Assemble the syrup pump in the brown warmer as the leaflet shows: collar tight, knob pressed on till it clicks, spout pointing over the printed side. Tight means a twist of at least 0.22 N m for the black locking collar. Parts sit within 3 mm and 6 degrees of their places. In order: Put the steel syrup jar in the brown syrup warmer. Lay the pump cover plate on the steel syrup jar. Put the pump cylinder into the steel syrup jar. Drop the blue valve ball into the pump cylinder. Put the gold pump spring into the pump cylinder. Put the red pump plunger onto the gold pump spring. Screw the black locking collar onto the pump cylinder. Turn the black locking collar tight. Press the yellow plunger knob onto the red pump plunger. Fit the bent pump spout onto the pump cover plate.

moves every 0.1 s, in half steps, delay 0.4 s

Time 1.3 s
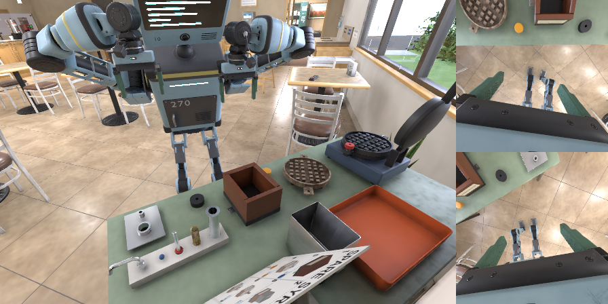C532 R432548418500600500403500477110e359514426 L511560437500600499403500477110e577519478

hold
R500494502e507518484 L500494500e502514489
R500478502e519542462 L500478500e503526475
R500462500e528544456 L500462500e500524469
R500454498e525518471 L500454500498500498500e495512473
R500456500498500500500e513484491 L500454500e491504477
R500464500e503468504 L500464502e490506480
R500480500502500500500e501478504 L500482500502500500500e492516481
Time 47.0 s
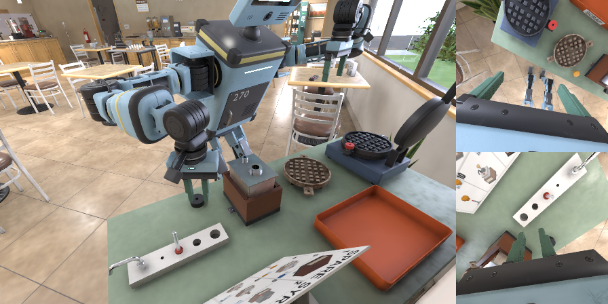C532 R481594340500600500400500504027e419540385 L605548456501600499425500434110e645526513

R488520490
R497506496
hold
hold
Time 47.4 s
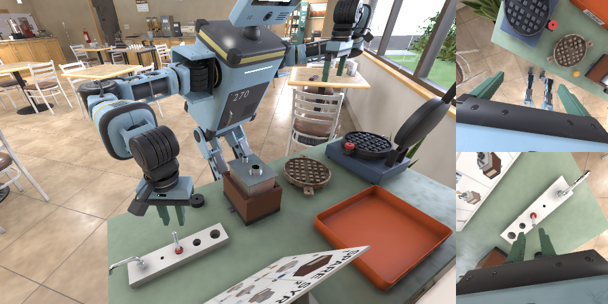C532 R467603330500600500400500504027e416541387 L605548456501600499425500434110e645526513

R500520500
R500542500
R502550500
R502544500
R500526502
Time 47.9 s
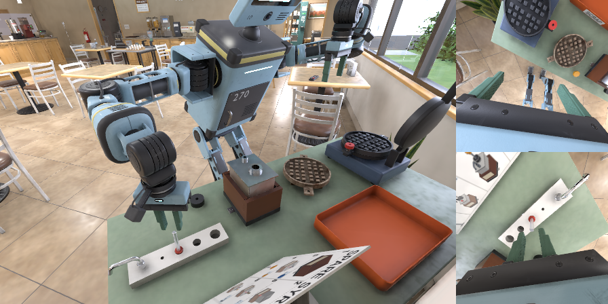C532 R466604329500600500400500504027e416541387 L605548456501600499425500434110e645526513

hold
R500500500
R500500500500500500472
R500500500
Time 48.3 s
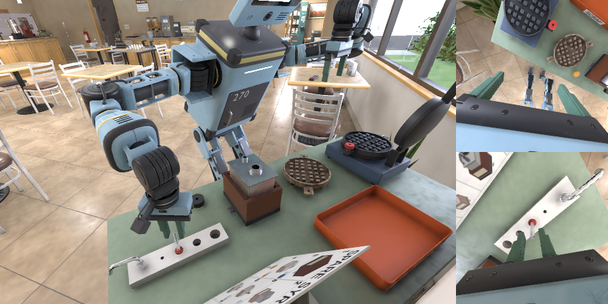C532 R467614329500600500400500504027e417543386 L605548456501600500425500434110e645526513

hold
hold
hold
hold
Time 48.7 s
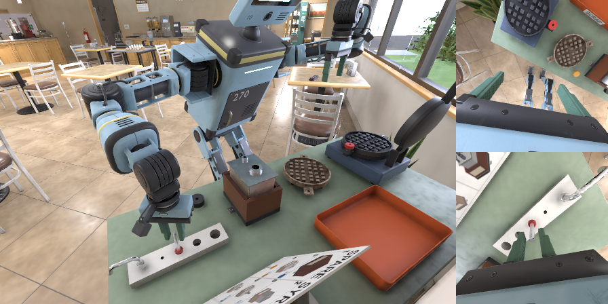C532 R466615330500600500400500504012e417543386 L605548456501600499425500434110e645526513

R500484500
R500464500
R502450502
R505440505
R517426513
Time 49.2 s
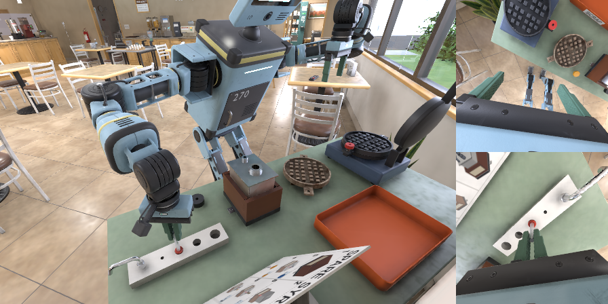C532 R466615330500600500400500504009e417543386 L605548456501600500425500434110e645526513

R531414522
R546416534
R560426543
R567438550
